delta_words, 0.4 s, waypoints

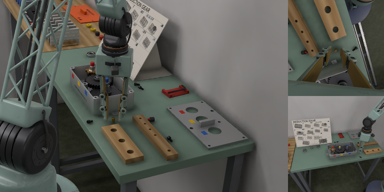R -67 829 1448, 0 100 0, -100 0 8, 38. Base. Camera 869, 2 46 89, 100 -5 0

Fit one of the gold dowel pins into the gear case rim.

R down 5 tipaway 0 B501500500
